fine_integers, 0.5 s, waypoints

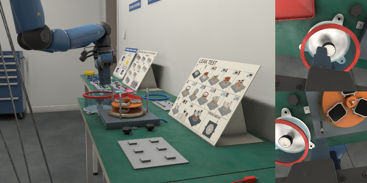R 438 13 161, 8 -3 -100, -3 -100 3, 0. L 447 164 134, 9 3 -100, -3 -100 -3, 0. Base. Camera 174 -1214 342, 31 93 -18, 95 -31 1
43839,1337,16136,31098,-515,1228,0,44692,16353,13390,-31052,489,-1321,0,0,0,0

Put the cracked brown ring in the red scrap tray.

48539,-12579,15491,31260,-499,524,0,49232,5112,12226,-31276,550,-427,0,19,10,2
